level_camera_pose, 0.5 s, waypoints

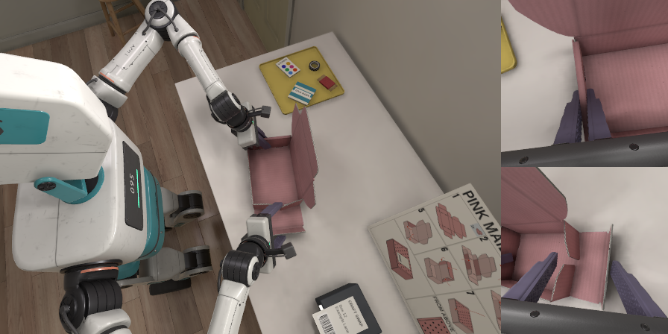R 51 788 152, 36 79 50, 9 50 -86, 87. L 20 830 422, 41 91 5, 10 1 -99, 9. Base. Camera 863, -4 93 38, 100 4 0
R513697288536579550509550414087 L505708356541591505510501401009 B500500500

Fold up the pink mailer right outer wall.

R512700292536584540509540409094 L505710355540592504510500400006
